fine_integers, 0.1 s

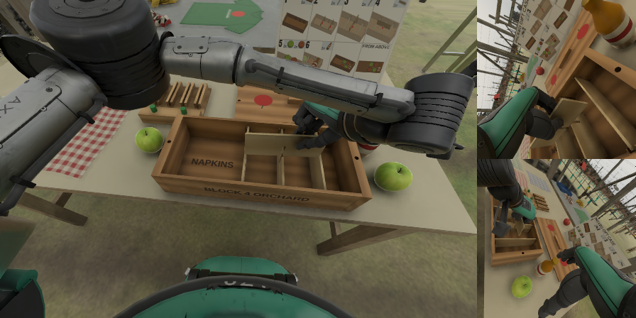R 378 -386 255, 1 0 -100, 75 66 1, 96, tips 15 -12 123, 21 106 124, 4 106 125, -13 107 122, -28 104 102. L 394 -117 136, 3 42 -91, -100 7 0, 0, tips 15 -39 123, 24 -53 125, 6 -52 125, -10 -43 56, -22 -42 51. Base. Head 3 49. Camera 135 4 451, 55 3 -83, 5 -100 -1
37794,-38554,25488,12914,28551,78,9600,1494,-1203,12306,2111,10565,12424,396,10633,12532,-1254,10668,12163,-2814,10436,10223,39373,-11733,13594,-19044,20403,4157,0,1545,-3938,12293,2360,-5255,12478,619,-5185,12491,-996,-4255,5593,-2172,-4161,5132,0,0,0,507,8490

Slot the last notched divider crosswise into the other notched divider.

37798,-38546,25489,12913,28552,78,9600,1492,-1200,12307,2112,10562,12425,393,10631,12533,-1256,10666,12164,-2815,10434,10224,39417,-11899,13409,-18927,20422,4055,0,2402,-8786,8649,1668,-2631,10933,331,-2388,10395,-1041,-4207,5632,-2105,-4073,5216,0,0,0,511,8489
